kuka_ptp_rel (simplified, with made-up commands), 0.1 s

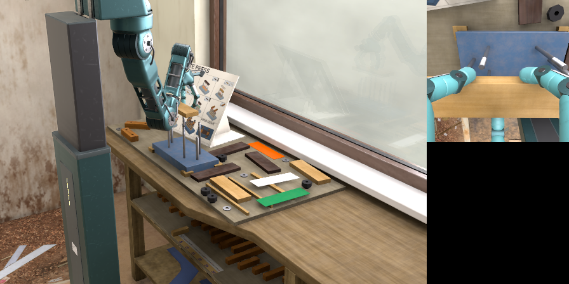R joints -34 22 125 17 -108 165, 395 248 226, 1 0 -100, -51 -86 -1, 68, tips 0 -39 152, 34 19 151, -42 24 153. Torso joints 707. Base. Camera -657 -1628 926, 50 78 -37, 84 -54 0

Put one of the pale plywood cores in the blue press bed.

PTP_REL {A1 1.37, A2 -1.15, A3 1.18, A4 0.89, A5 -0.29, A6 -0.74}
GRIP(53.4)
